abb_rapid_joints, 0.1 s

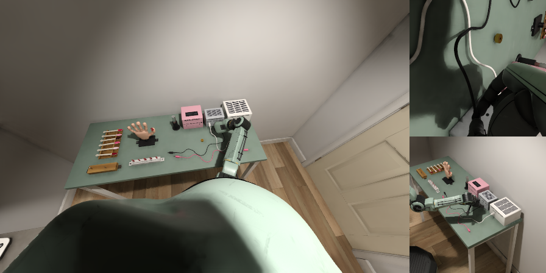R joints -5 23 78 41 -78 -145, 714 188 54, 76 25 -60, -53 78 -34, 0, tips 24 42 128, 24 68 131, 8 54 75, -14 52 67. Torso joints 646. Base. Head 25 56. Camera 94 30 834, 51 24 -83, 43 -90 0
MoveAbsJ [-5.0,22.8,78.2,40.9,-78.0,-145.0], vmax, fine, tool0;
g_MoveTo 0.3;
Set_thumb [23.6,41.5,128.4];
Set_index [24.5,68.1,130.5];
Set_middle [8.3,53.8,75.2];
Set_ring [-13.5,51.8,67.1];
Set_torso [645.9];
Set_base [0.0,0.0,0.0];
Set_head [25.4,56.0];

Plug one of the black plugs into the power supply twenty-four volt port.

MoveAbsJ [-5.2,23.9,75.3,41.0,-76.4,-146.0], vmax, fine, tool0;
g_MoveTo 0.0;
Set_thumb [24.6,54.5,121.4];
Set_index [26.5,57.1,124.5];
Set_middle [8.3,53.8,76.0];
Set_ring [-13.6,51.5,66.4];
